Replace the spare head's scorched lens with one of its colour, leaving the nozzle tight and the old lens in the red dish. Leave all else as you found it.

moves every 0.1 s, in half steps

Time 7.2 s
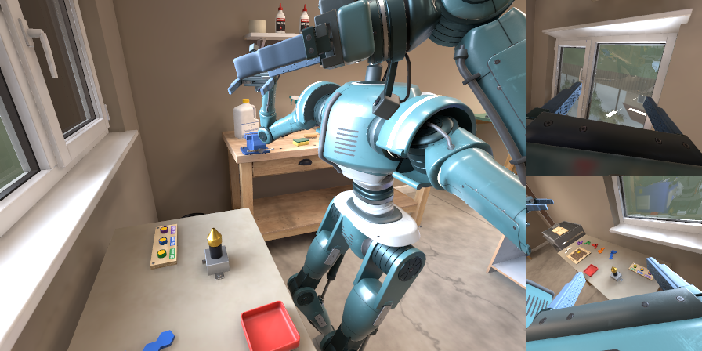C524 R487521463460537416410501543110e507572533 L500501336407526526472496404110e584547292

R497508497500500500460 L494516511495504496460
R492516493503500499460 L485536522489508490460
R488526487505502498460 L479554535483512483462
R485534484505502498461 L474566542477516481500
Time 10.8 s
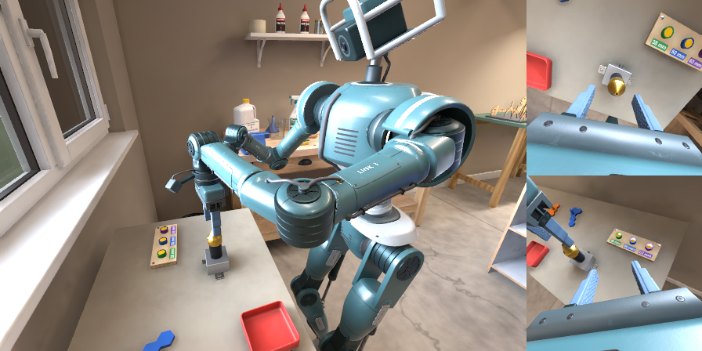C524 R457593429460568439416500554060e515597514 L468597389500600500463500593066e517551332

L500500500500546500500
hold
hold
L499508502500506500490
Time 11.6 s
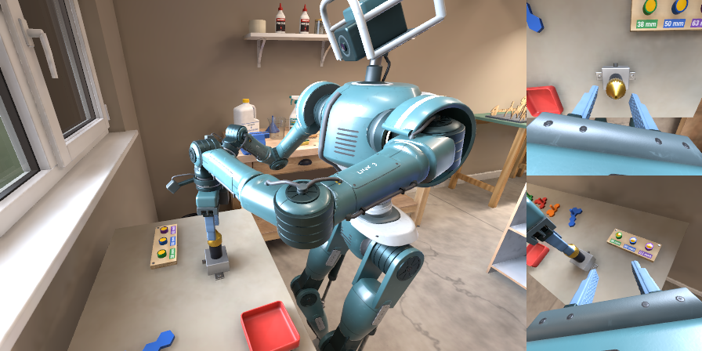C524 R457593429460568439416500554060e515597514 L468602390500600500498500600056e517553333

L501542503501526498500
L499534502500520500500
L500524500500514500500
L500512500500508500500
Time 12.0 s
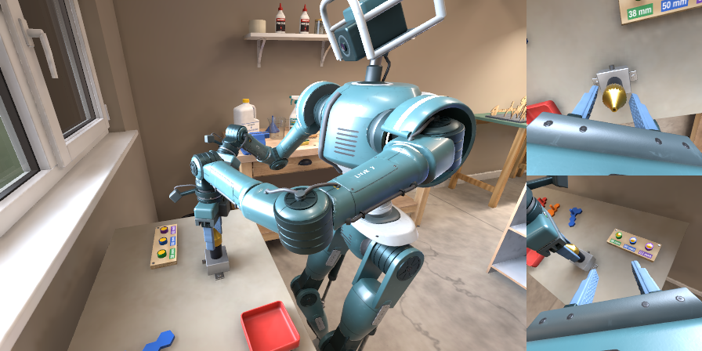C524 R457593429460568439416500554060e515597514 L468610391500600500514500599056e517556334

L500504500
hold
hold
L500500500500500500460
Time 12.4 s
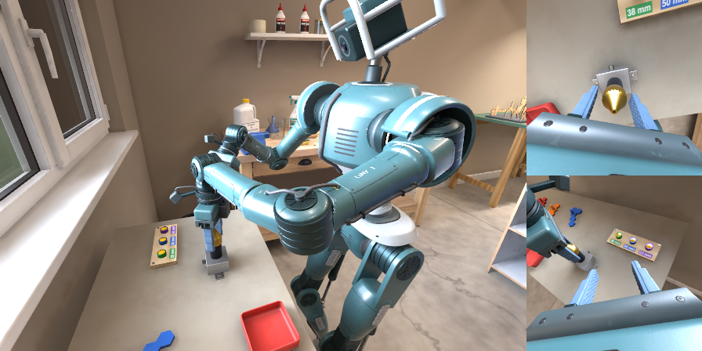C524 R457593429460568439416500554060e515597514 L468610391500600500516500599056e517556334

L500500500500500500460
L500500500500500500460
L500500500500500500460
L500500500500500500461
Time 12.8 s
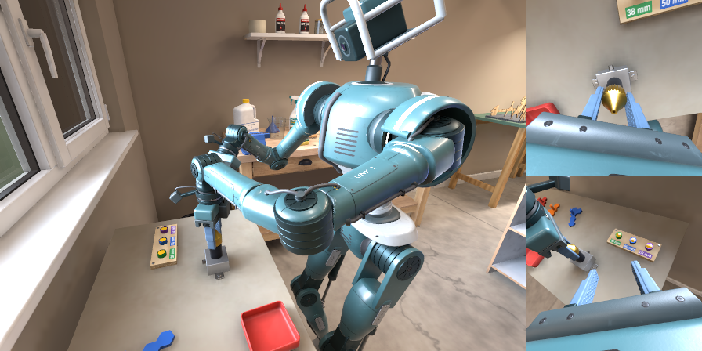C524 R457593429460568439416500554060e515597514 L468610391500600500516500599038e517556334

hold
L500500500500494500500
L500498500499472502500e501510503
L500498500499446502500
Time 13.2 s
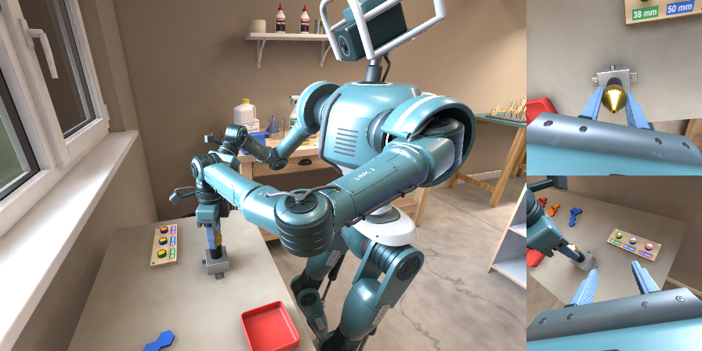C524 R457593429460568439416500554060e515597514 L468610391500600500501500600038e518557334

L500498500499420502500
L500498500499400502500
L500498500499392502500
L500498500499390502500
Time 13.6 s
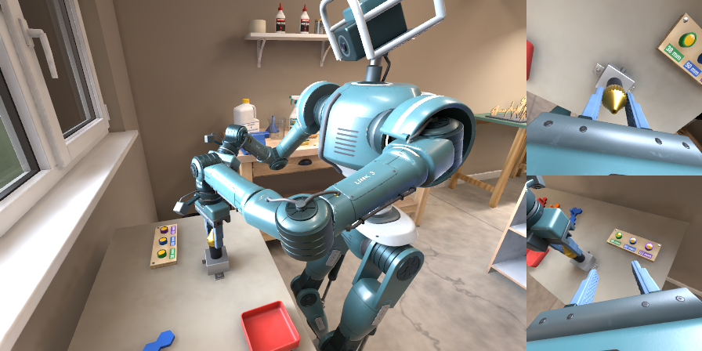C524 R457593429460568439416500554060e515597514 L468610391500600500432500574038e518560334

L500498500499390502500
L500496500499390502500e504520508
L499496502501392503500
L499496502501392503500
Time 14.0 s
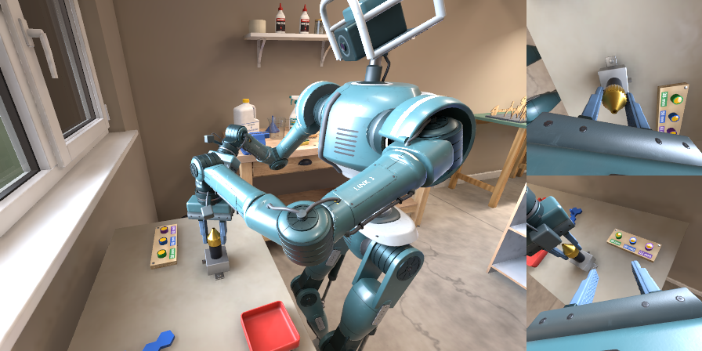C524 R457593429460568439416500554060e515597514 L468610391501600500400501499038e519564336

L499496502501390503500
L499496502499390502500
L499496502499390504500e505522510
L499494502499390504500e503508503
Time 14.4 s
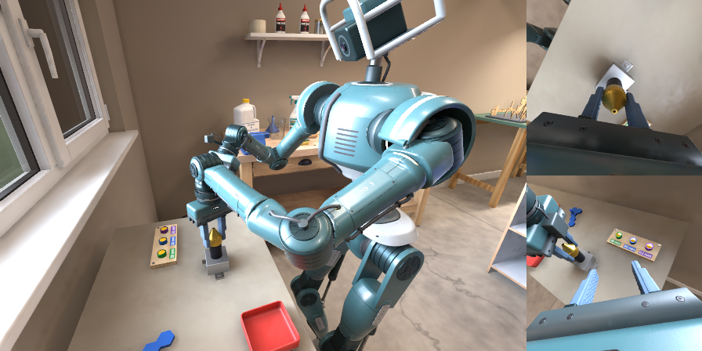C524 R457593429460568439416500554060e515597514 L468610390501600500434501425038e520568338

L501494503499392504500
L501494503499392504500e498496499
L501494503499392502500e499494497
R502498501 L501494503499390502500
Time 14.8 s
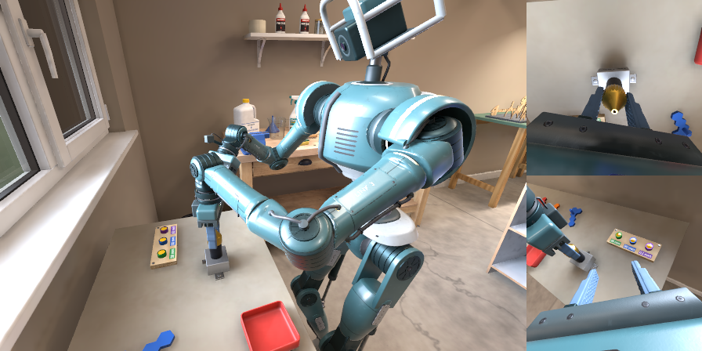C524 R456593429460568439416500554060e515596514 L468610390501600500511500401038e520568338

L501494503499390502500e498496499
L501494503499392502500
L501494503499392502500e497492497
L501494503499390502500
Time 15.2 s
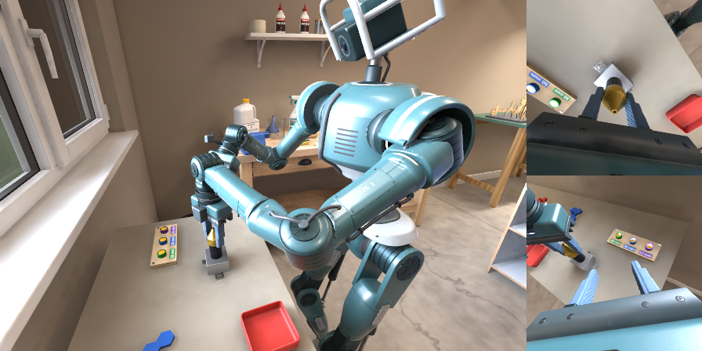C524 R457593429460568439416500554060e515597514 L468610390500600500581500441038e520568337

L501494503499390502500e498496499
L501492503501392503500e498494499
L500492504501392503500e501504503
L500492504501398503500
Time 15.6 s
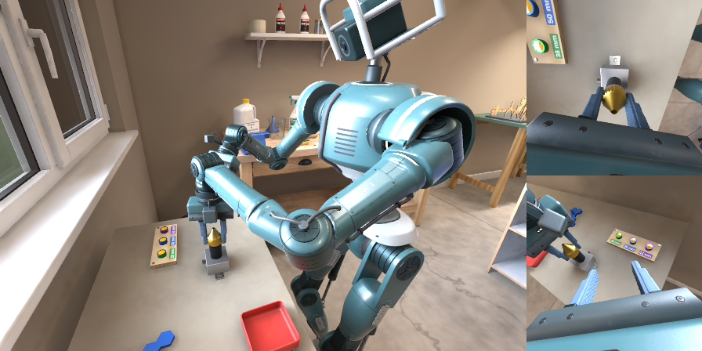C524 R457593429460568439416500554060e515596514 L468610390501600500598499520038e520568338

L500492504501436503500
L499492504499478502500
hold
hold
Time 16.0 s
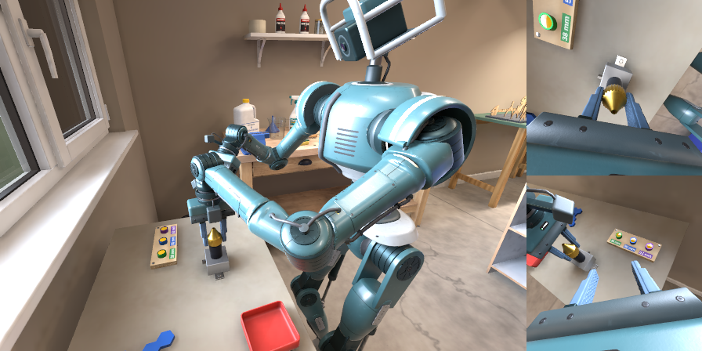C524 R457592429460568439416500554060e515597514 L468610390501600500592499538038e520570339

L499494504501528503510
L499494504502558501509
L502496501498584499500
L501502496498600499500
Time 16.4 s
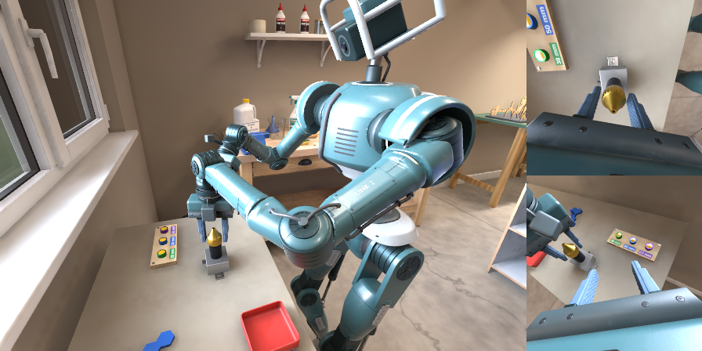C524 R457592429460568439416500554060e515597514 L468609391500600500599500490047e520567338

L501502498501608498500
L501502498501610498500
L500502500500608500500
L500500500500608500500
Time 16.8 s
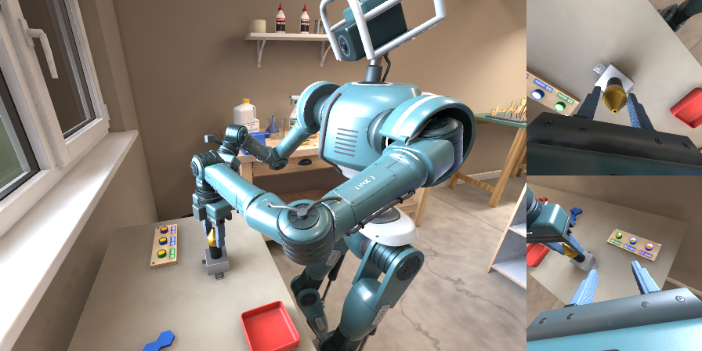C524 R457593429460568439416500554060e515597514 L468610391500600500568500426047e519563335

L501500498499610497500
L499500497498608499500
L500502500500610500500
L500500500501608498500
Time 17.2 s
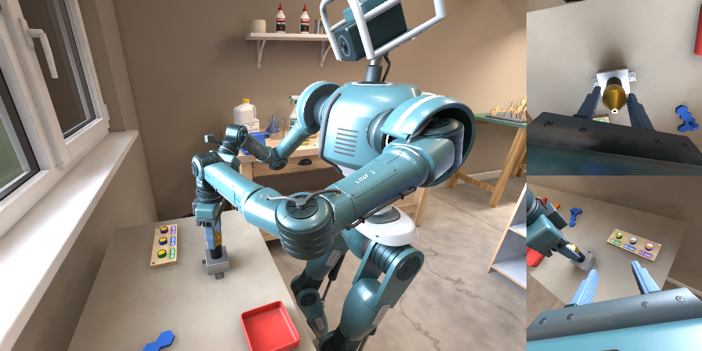C524 R457592429460568439416500554060e515597514 L468610391500600500480500402047e518559334

L500500500501608498500
L500500500500610500500
L500500500501610498500
L501500498499610497500
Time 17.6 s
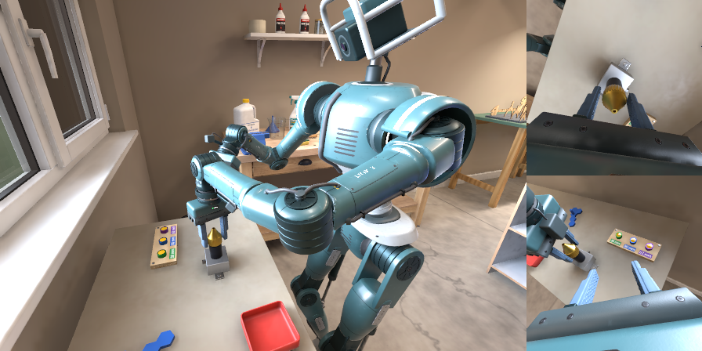C524 R457592429460568439416500554060e515597514 L468610391500600500414500449047e517556333

L500500500500608500500
L500502500500608500500
L500500500501608498500
L500500500499608497500
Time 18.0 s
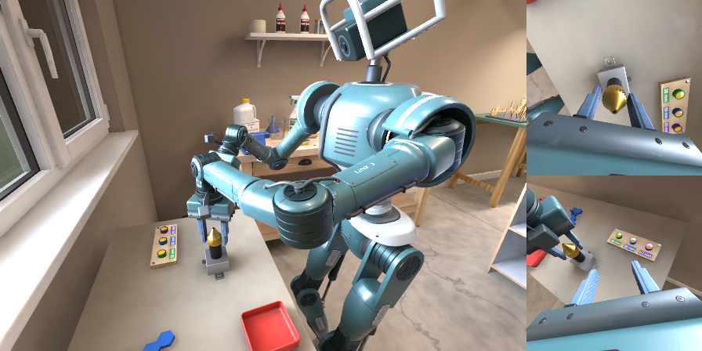C524 R457592429460568439416500554060e515597514 L468610391500600500404500529047e517553333

L500500500500610500500
L500500500500610500500
L501500498499610497500
L500500500499610497500
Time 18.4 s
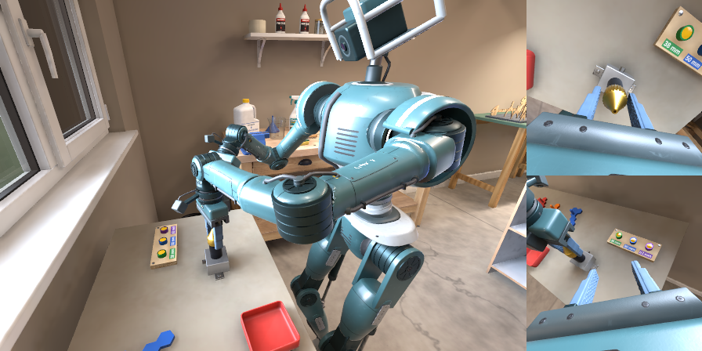C524 R457592429460568439416500554060e515597514 L468610391500600500448500585047e516550333

L500502500501610498500
L500500500501602498500
L498500499500562500500
L500500500500522500500
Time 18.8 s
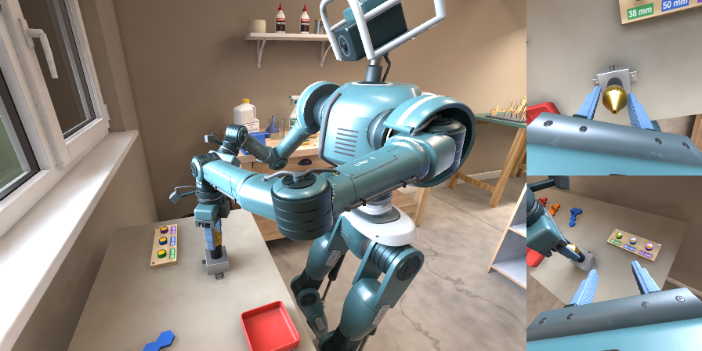C524 R457592429460568439416500554060e515597514 L468610391500600500515500599047e516549333

hold
L500500500
L500500500500494500460
L500500500500472500460
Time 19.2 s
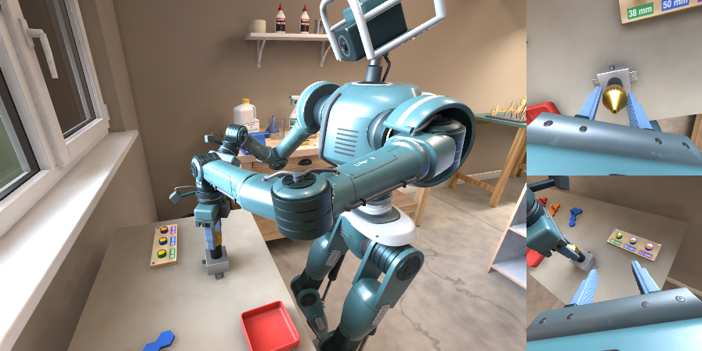C524 R457592429460568439416500554060e515597514 L468610391500600500514500599044e516549333

L500500500500446500460
L499500497499418502490
L499498497499400502490
L499498497499392502490
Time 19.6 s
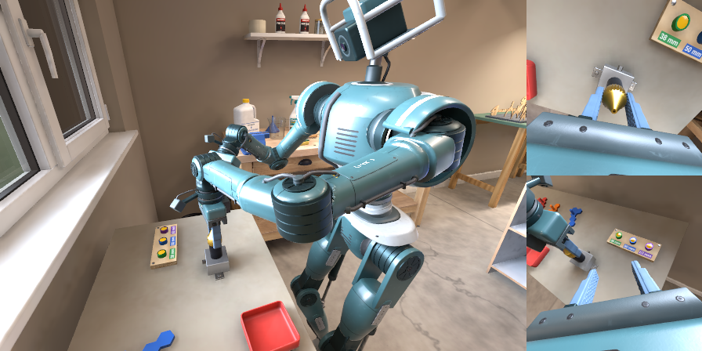C524 R457592429460568439416500554060e515597514 L468610391500600500458500591038e516550333

L499498497499390502500e504518500
L499498497499390502500
L499498497499390502500
L499498497499390502500
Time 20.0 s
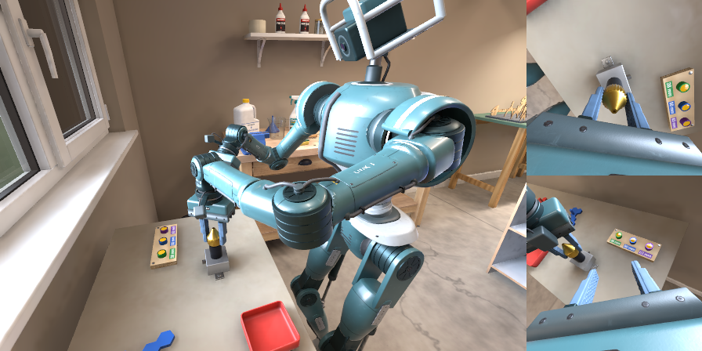C524 R457592429460568439416500554060e515597514 L468610391501600500402501520038e517553333

L499498497499390502500
L501498498499390502500
L501496498499390502500
L501496498499392504500
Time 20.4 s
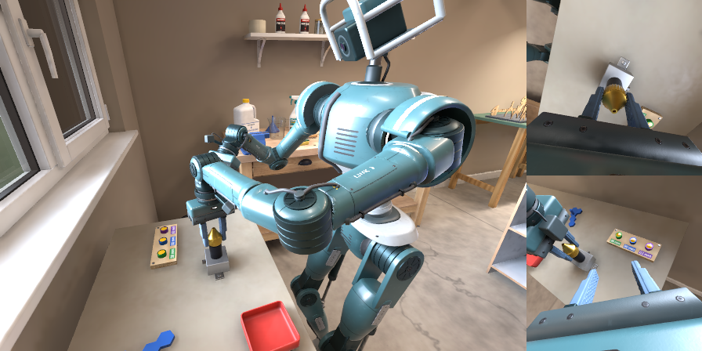C524 R457593429460568439416500554060e515597514 L468610391501600501420501441038e517556334

L501496498499390504500
L501496498499390502500
L501496498499392502500
L501496498499392502500
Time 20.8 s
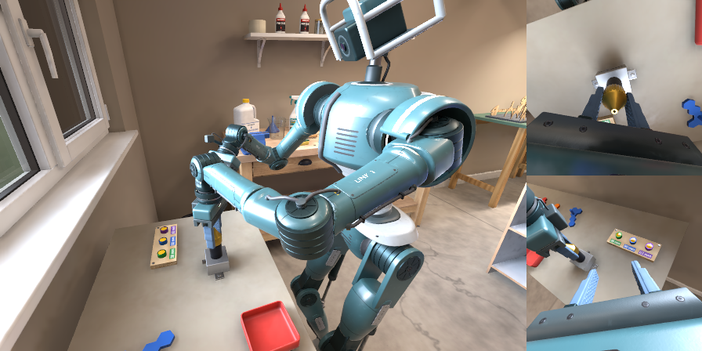C524 R457593429460568439416500554060e515597514 L468610391500600501489501401038e518559334

L503496499499390502500
L503494499499390502500
L502494501500390500500
L502494501500390500500
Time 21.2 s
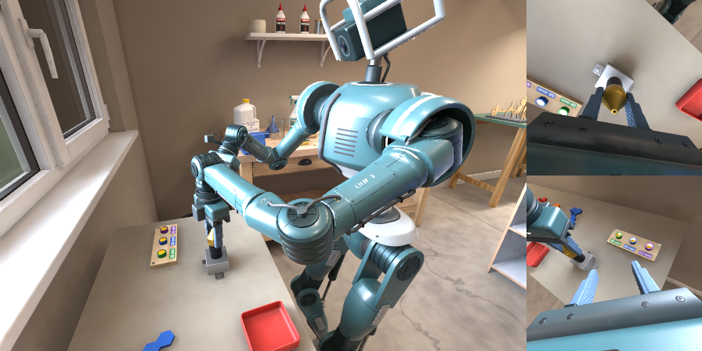C524 R457593429460568439416500554060e515597514 L468610390500600500567500426038e519562335

L502494501500390500500
L502494501499390502500
L499494502499392502500e507524509
L499492502501392503500
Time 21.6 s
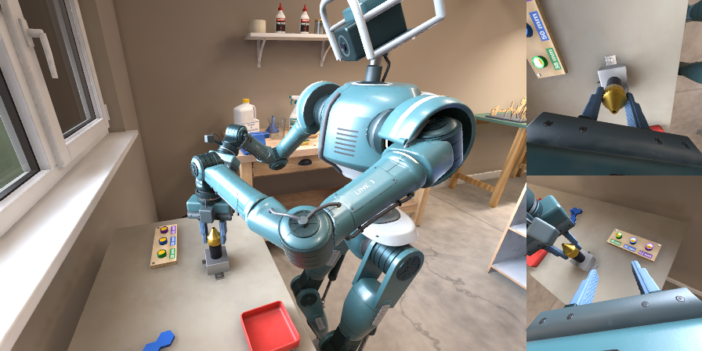C524 R457592429460568439416500554060e515597514 L468610390500600500599500490038e520566337

L499492502501398503500
L499492502499438502500
L499492502499480502500
hold
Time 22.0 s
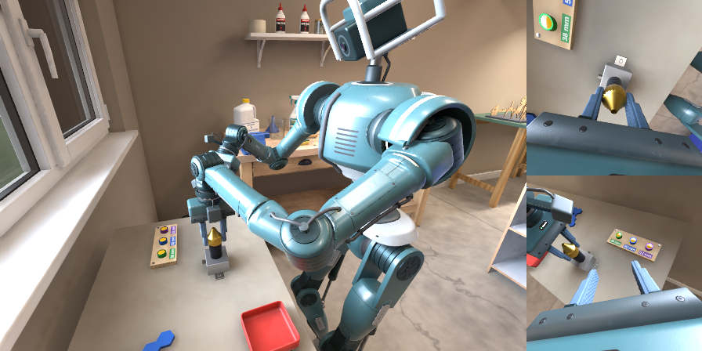C524 R457593429460568439416500554060e515596514 L468610390501600500593499537038e520569338

hold
L499494502499526502510
L499494502500558500509
L500496500500584500500
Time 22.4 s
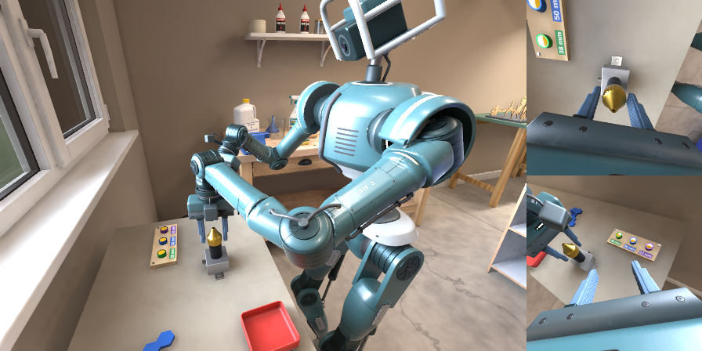C524 R457592429460568439416500554060e515596514 L468609391500600500600500509047e520567338

L501504498501600498500
L501504498499608497500
L503502499498610499500
L502500501500608500500
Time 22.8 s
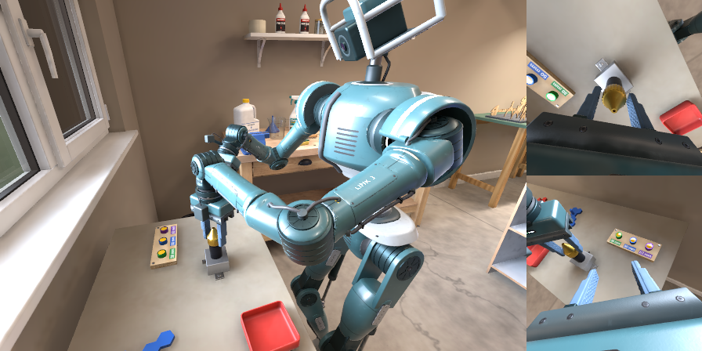C524 R457593429460568439416500554060e515596514 L468609391500600500575500433047e519563336

L500500500501608498500
L499502497499608497500
L499502497501610498500
L500500500501610498500
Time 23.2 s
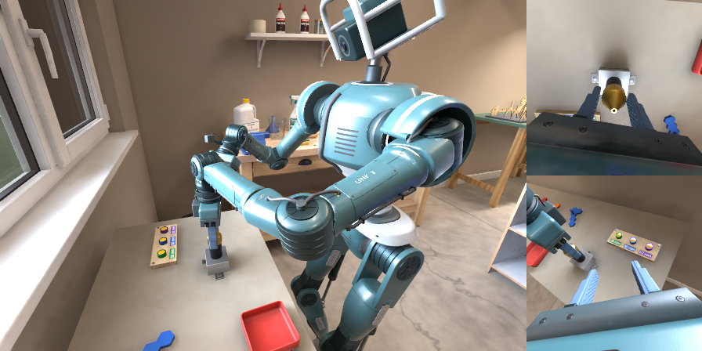C524 R457593429460568439416500554060e515596514 L468609390500600500501500400047e518559334

L500500500500610500500
L500500500500608500500
L500500500501608498500
L502500501501610498500
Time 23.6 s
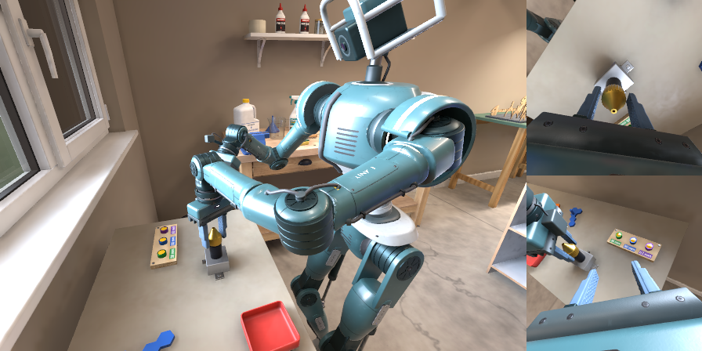C524 R457592429460568439416500554060e515596514 L468610390500600500427500432047e517556333

L500500500498610499500
L500500500498608499500
L500500500501608498500
L500500500501608498500
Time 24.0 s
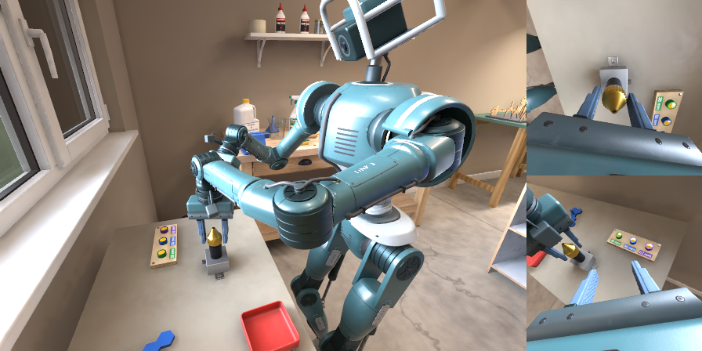C524 R457592429460568439416500554060e515596514 L468610390500600500400500508047e517553333

L500502500501610498500
L500500500501610498500
L500500500500608500500
L500500500500608500500
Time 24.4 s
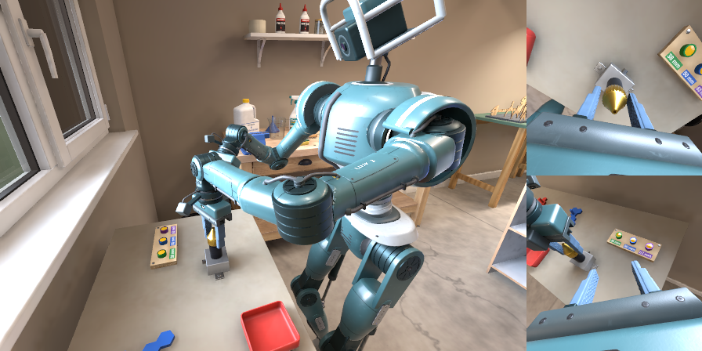C524 R457592429460568439416500554060e515596514 L468610391500600500439500579047e516551333

L500500500499610497500
L500500500499610497500
L500500500500602500500
L500500500500562500500
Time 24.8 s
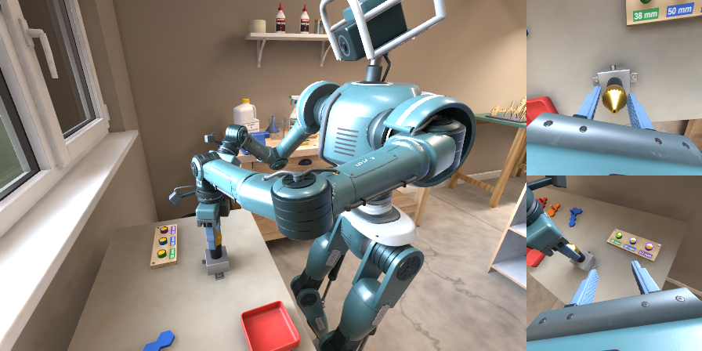C524 R457592429460568439416500554060e515596514 L468610391500600500511500599047e516549333

L500502500500522500500
hold
L500500500
L500500500500496500460
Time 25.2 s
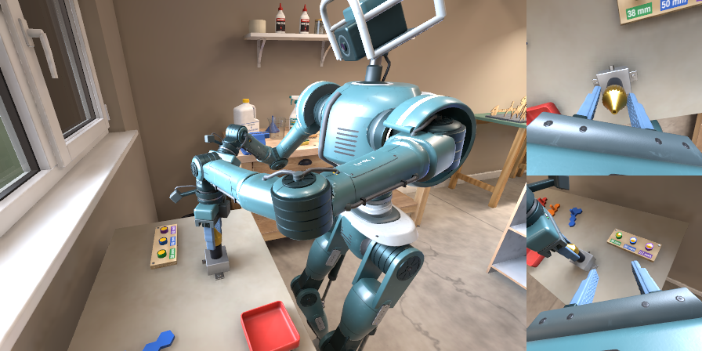C524 R457592429460568439416500554060e515596514 L468610391500600500515500599047e516548333

L500500500500472500460
L500500500500444500460
L501498498500418500500
L501498498500400500500
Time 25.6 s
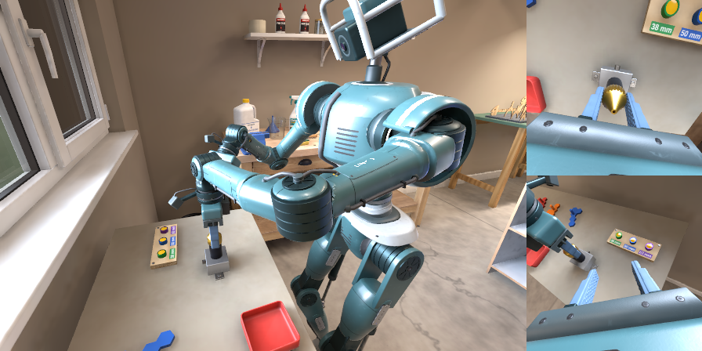C524 R457593429460568439416500554060e515596514 L468610391500600500467500595038e516549333

L501498498499392502500
L501498498499390502500e501516503
L501498498499392502500
L501498498499392502500
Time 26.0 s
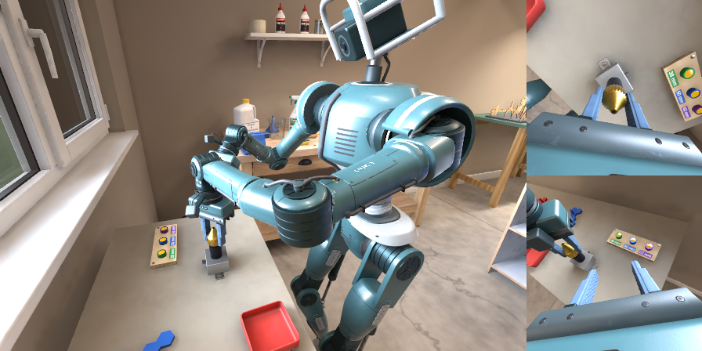C524 R457593429460568439416500554060e515597514 L468610391501600500408501540038e517552333

L501496498499390502500
L501496498499390502500
L501496498499392502500
L501496498499390504500
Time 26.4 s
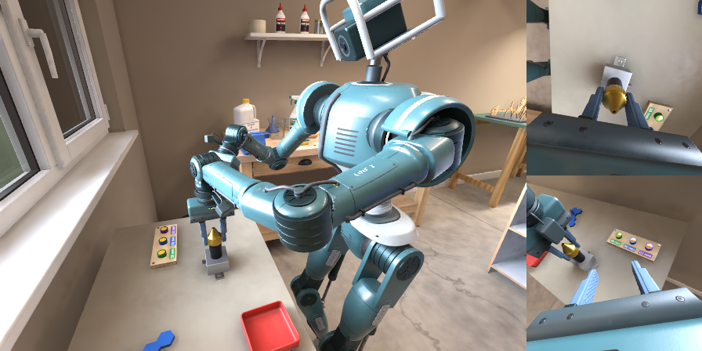C524 R457593429460568439416500554060e515597514 L468610391501600501405501469038e517555333

L501496498499390504500
L501496498499390504500
L501496498499390502500
L501496498497392501500
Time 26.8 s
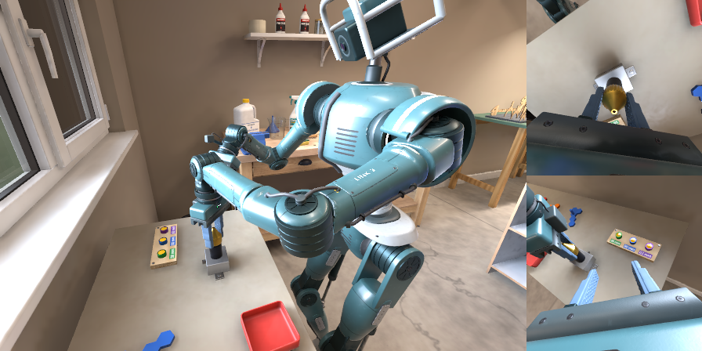C524 R457593429460568439416500554060e515597514 L468610391501600501460501408038e518557334

L501494498497392501500
L501494498497390501500
L501494498497390503500
L500494500497392503500
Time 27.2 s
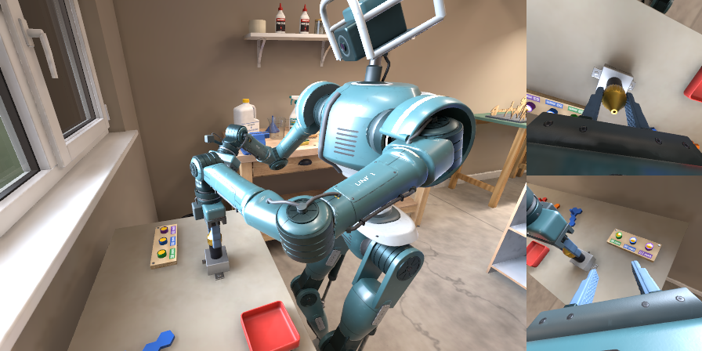C524 R457593429460568439416500554060e515597514 L468610391500600501550501414038e518560334

L500494500497392501500e503520510
L500494500499390502500
L500492500499390502500
L500492500499392502500
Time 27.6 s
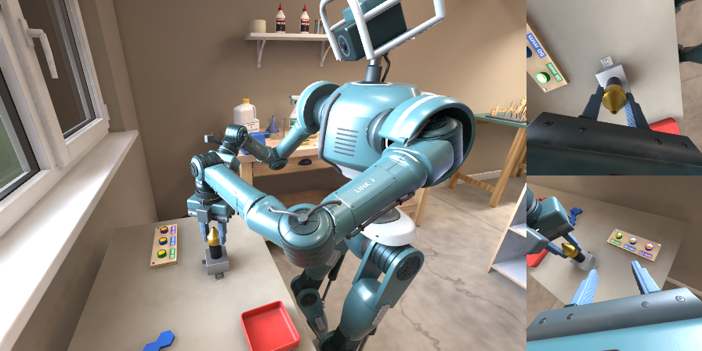C524 R457593429460568439416500554060e515596514 L468610390500600501598500479038e519565336

L500492500499390502500
L500492500499398502500
L500492500499438502500
L500492500499478502500
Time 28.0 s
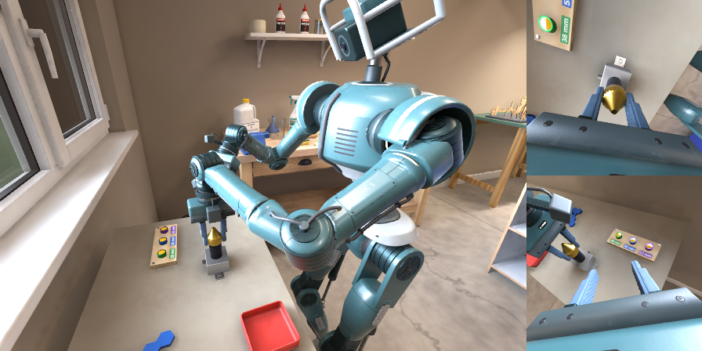C524 R457593429460568439416500554060e515596514 L468610390501600501593499536038e520568337

hold
hold
L500492500499528502510
L500492500499558502509
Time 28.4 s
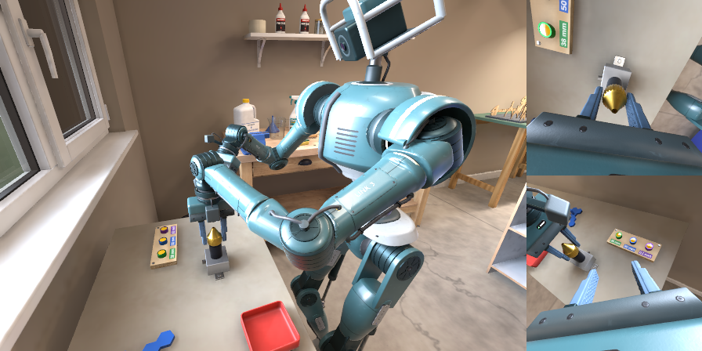C524 R457592429460568439416500554060e515596514 L467609390500600501597500524045e520568337

L502496501498582499500
L502506501498600499500
L500504500499608497500
L501502498499608497500
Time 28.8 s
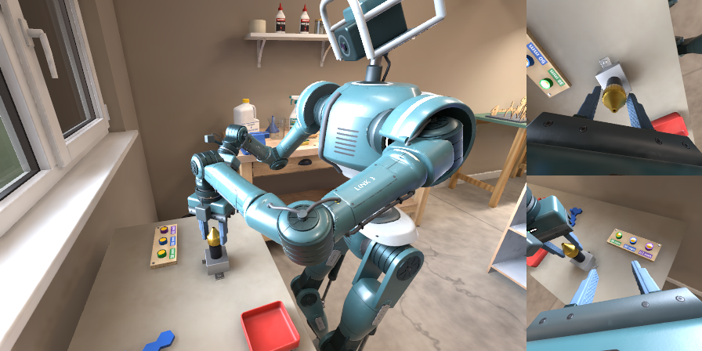C524 R457593429460568439416500554060e515596514 L468609391500600500592500460047e519564336

L501502498500610500500
L500502500501610498500
L500500500501608498500
L500500500501608498500
